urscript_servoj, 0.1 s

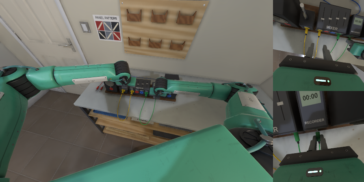R joints 58 59 -76 122 -130 86 89, 516 -293 64, 30 -14 -94, -42 -91 0, 13. L joints 92 12 -95 102 -110 76 69, 556 -90 187, 33 -16 -93, -43 -90 1, 32. Torso joints 644. Base. Camera 130 -23 633, 64 -18 -74, -28 -96 0
servoj([1.0151, 1.0229, -1.3340, 2.1368, -2.2772, 1.5068, 1.5465]) # right
rq_move(224) # right
servoj([1.6037, 0.2099, -1.6652, 1.7884, -1.9119, 1.3216, 1.1965]) # left
rq_move(182) # left
set_torso([0.644])
set_base([0.000, 0.000, 0.0000])

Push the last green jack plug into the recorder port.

servoj([1.0201, 1.0184, -1.3284, 2.0995, -2.2764, 1.4932, 1.5202]) # right
rq_move(255) # right
servoj([1.6023, 0.2079, -1.6656, 1.7819, -1.9104, 1.3202, 1.1921]) # left
set_base([0.000, 0.000, -0.0001])
